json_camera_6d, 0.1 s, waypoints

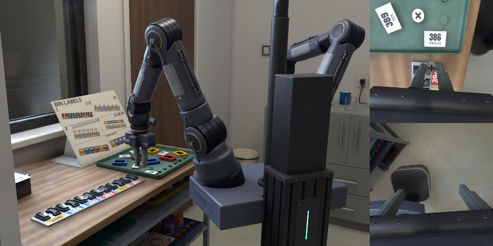R 433 -61 1652, 0 98 22, 94 -7 34, 110. L -165 153 1420, 0 98 22, 83 12 -54, 23. Base. Camera 523, 0 -98 -22
{"right": {"position": [0.433, -0.061, 1.652], "rotation": [-0.345, -0.204, 0.916, 0.939, -0.071, 0.337], "gripper": 0.110}, "left": {"position": [-0.165, 0.153, 1.420], "rotation": [0.557, -0.185, 0.810, 0.831, 0.122, -0.544], "gripper": 0.023}, "base": [0.000, 0.000, 0.000]}

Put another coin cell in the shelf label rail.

{"right": {"position": [0.433, -0.061, 1.652], "rotation": [-0.345, -0.205, 0.916, 0.939, -0.072, 0.337], "gripper": 0.110}, "left": {"position": [-0.231, 0.172, 1.354], "rotation": [0.554, -0.176, 0.813, 0.832, 0.121, -0.541], "gripper": 0.015}, "base": [0.001, -0.001, -0.001]}
